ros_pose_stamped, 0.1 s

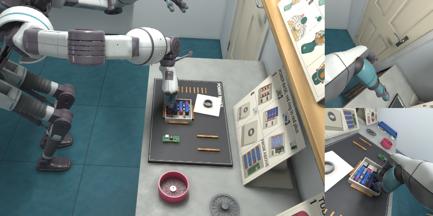R 708 -397 61, 1 0 -100, -14 -99 0, 3, tips 22 41 153, 24 75 154, 9 54 92. L 796 83 250, 55 -70 -46, -59 -72 37, 119, tips 21 14 152, 30 -130 154, 6 -130 154. Base. Camera 522 -1450 1131, 10 69 -72, 99 -10 4
right_pose: {position: {x: 0.7081, y: -0.3971, z: 0.0612}, orientation: {x: 0.998, y: -0.069, z: 0.005, w: 0.001}}
right_gripper: {position: 0.0028}
right_thumb: {thumb_x: 0.0220, thumb_y: 0.0412, thumb_z: 0.1526}
right_index: {index_x: 0.0240, index_y: 0.0750, index_z: 0.1542}
right_middle: {middle_x: 0.0086, middle_y: 0.0538, middle_z: 0.0919}
left_pose: {position: {x: 0.7957, y: 0.0832, z: 0.2503}, orientation: {x: 0.831, y: -0.199, z: 0.409, w: 0.321}}
left_gripper: {position: 0.1190}
left_thumb: {thumb_x: 0.0214, thumb_y: 0.0135, thumb_z: 0.1519}
left_index: {index_x: 0.0299, index_y: -0.1296, index_z: 0.1536}
left_middle: {middle_x: 0.0058, middle_y: -0.1301, middle_z: 0.1545}
base: {forward: 0.0000, left: 0.0000, turn_left: 0.000}

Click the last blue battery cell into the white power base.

right_pose: {position: {x: 0.7078, y: -0.3979, z: 0.0652}, orientation: {x: 0.998, y: -0.069, z: 0.003, w: 0.003}}
right_gripper: {position: 0.0099}
right_thumb: {thumb_x: 0.0215, thumb_y: 0.0364, thumb_z: 0.1537}
right_index: {index_x: 0.0235, index_y: 0.0779, index_z: 0.1552}
right_middle: {middle_x: 0.0086, middle_y: 0.0539, middle_z: 0.0925}
left_pose: {position: {x: 0.7965, y: 0.0830, z: 0.2498}, orientation: {x: 0.831, y: -0.199, z: 0.409, w: 0.321}}
base: {forward: 0.0001, left: 0.0000, turn_left: 0.000}
